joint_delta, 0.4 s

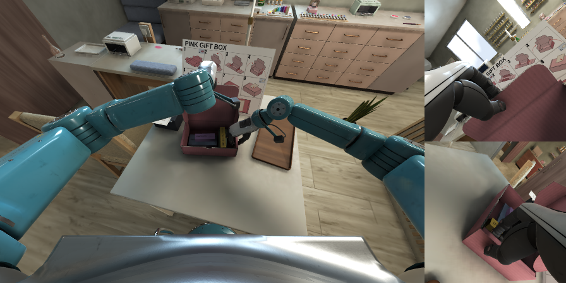R joints 64 39 -70 95 87 -57 -43, 475 -97 832, 3 3 -100, 5 100 3, 3, tips 15 36 124, 21 54 125, 2 54 125. L joints 75 16 -71 111 7 -93 71, 570 8 1027, 48 -2 -88, -87 5 -48, 0, tips 16 -40 123, 21 -51 125, 9 -52 125. Torso joints 279. Base. Head 0 56. Camera 150 0 1322, 56 0 -83, 0 -100 0

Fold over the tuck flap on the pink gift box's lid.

R500499500499499501500497t505535482i498475487m502487493 L448530385536223540604500t504466480i497526486m497512493 B500500500 E500500
